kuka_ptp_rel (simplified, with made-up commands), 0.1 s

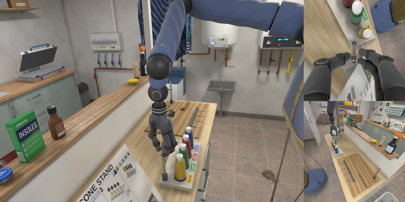R joints 106 8 -120 110 -60 6 37, 630 86 1055, 0 -1 -100, -88 47 0, 21, tips 0 -22 176, 15 21 178, -15 21 178. Torso joints 891. Base. Camera 376 784 1600, 35 -85 -39, -94 -35 -7

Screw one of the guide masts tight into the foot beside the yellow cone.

PTP_REL {A1 0.83, A2 -0.65, A3 -1.16, A4 0.06, A5 1.43, A6 0.57, A7 -10.73}
GRIP(20.5)
